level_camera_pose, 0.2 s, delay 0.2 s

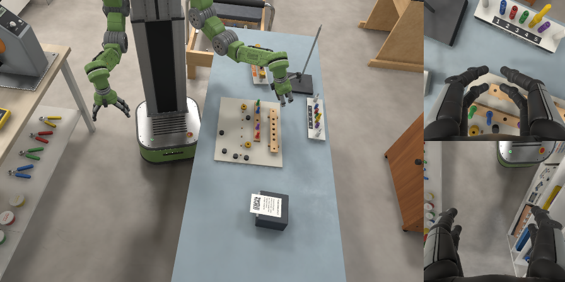R -402 1081 901, 0 100 0, 98 0 18, 126, tips 18 -74 147, 18 74 147, -18 74 147, -18 -74 147. L 390 1045 991, 34 94 7, 23 -1 -97, 19, tips 18 17 146, 18 -18 147, -18 -18 146, -18 18 147. Base. Camera 1143, 4 82 58, 100 -5 0
R399770475500600500598500518126t500500500i500500500m500500500r500500500 L598761498534594507523499403019t500500500i500500500m500500500r500500500 B500500500

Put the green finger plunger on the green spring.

L577762506528594520557500418019m500499500r500499500
